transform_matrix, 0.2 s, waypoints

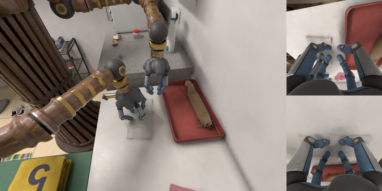R 638 -92 850, 19 4 -98, 47 88 12, 46, tips 0 -33 179, 33 0 179, 0 33 179, -33 0 179. L 702 43 913, 4 -24 -97, 47 86 -19, 34, tips 0 27 179, 26 0 179, 0 -27 179, -26 0 179. Base. Camera 834 -444 1419, -26 62 -74, 94 33 -5
right matrix: -0.864 0.467 0.191 0.638 0.481 0.876 0.036 -0.092 -0.151 0.123 -0.981 0.850; gripper: 0.046; thumb: 0.000 -0.033 0.179; index: 0.033 0.000 0.179; middle: 0.000 0.033 0.179; ring: -0.033 0.000 0.179
left matrix: -0.884 0.467 0.041 0.702 0.445 0.863 -0.240 0.043 -0.147 -0.194 -0.970 0.913; gripper: 0.034; thumb: 0.000 0.027 0.179; index: 0.026 0.000 0.179; middle: 0.000 -0.027 0.179; ring: -0.026 0.000 0.179
base: 0.000 0.000 0.000

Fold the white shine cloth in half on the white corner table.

right matrix: -0.864 0.467 0.191 0.638 0.481 0.876 0.036 -0.093 -0.151 0.123 -0.981 0.845; gripper: 0.047; index: 0.034 0.000 0.179; middle: 0.000 0.034 0.179
left thumb: 0.000 0.027 0.180; middle: 0.000 -0.026 0.179; ring: -0.027 0.000 0.179
